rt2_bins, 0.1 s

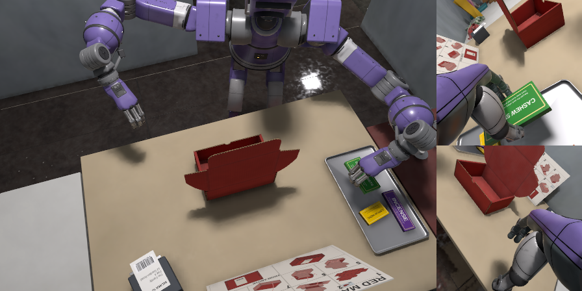R 413 -430 973, 0 0 -100, 69 72 0, 75, tips 15 2 124, 21 91 125, 4 91 125, -13 93 122. L 541 343 896, 0 0 -100, -44 90 0, 53, tips 15 -11 124, 21 -78 125, 4 -79 125, -12 -79 122. Base. Camera 1065 -63 1889, -51 -6 -86, -9 100 -2

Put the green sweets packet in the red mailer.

0 128 128 128 128 128 128 56 128 128 128 128 128 128 128 128 128 128 128 128 124 120 132 128 128 135 153 128 128 128 128 128 128 128 128 128 128 128 128 128 128 128
